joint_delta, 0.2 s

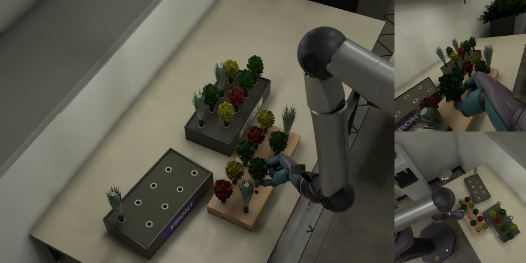R joints 14 84 11 116 16 -83 59, 502 -51 108, 76 24 -61, 31 -95 1, 2, tips 15 34 124, 16 57 125, 7 44 66, -10 41 58, -21 39 53. Torso joints 891. Base. Camera 282 682 1257, 29 -55 -78, -91 -40 -6

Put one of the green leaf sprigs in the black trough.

R504408513552505535481498t501508498i501492497m500500500r500500500l501500500 B500500500
